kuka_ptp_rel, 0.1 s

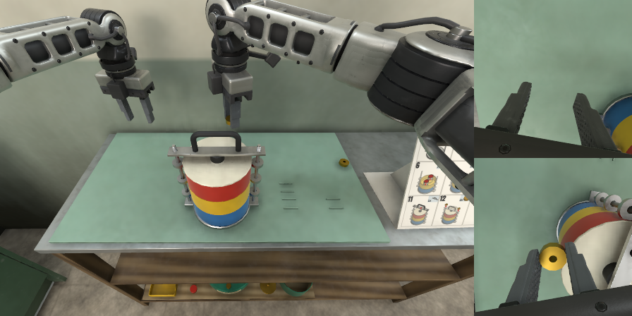R joints 92 2 -85 56 -91 96 -58, 529 11 230, -1 0 -100, -93 -38 1, 29. L joints 93 30 -96 54 -85 88 13, 590 262 194, 0 0 -100, -17 -98 0, 50. Torso joints 464. Base. Head 0 46. Camera 120 0 518, 69 0 -72, 0 -100 0

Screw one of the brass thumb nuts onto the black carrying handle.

R: PTP_REL {A1 0.77, A2 -1.96, A3 0.23, A4 -1.39, A5 0.26, A6 0.44, A7 -3.45}
R: GRIP(1.0)
